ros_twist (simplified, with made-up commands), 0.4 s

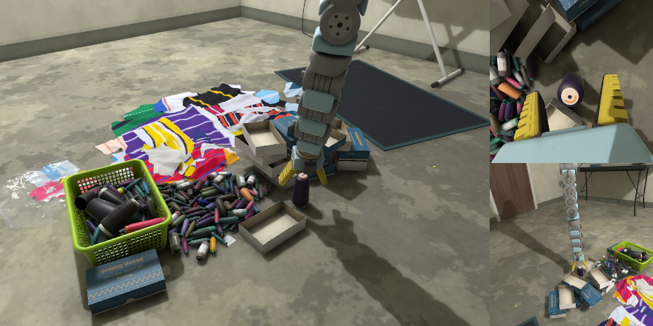R 126 -95 77, 2 -26 -96, -100 -8 0, 92. Base. Camera 260 750 708, 4 -83 -56, -100 -4 0

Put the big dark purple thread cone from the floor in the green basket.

twist: {linear: {x: -0.001, y: 0.000, z: -0.002}, angular: {x: 0.00, y: 0.00, z: 0.00}}
gripper: {position: 0.052}
cmd_vel: {linear: {x: 0.000, y: 0.000}, angular: {z: 0.000}}
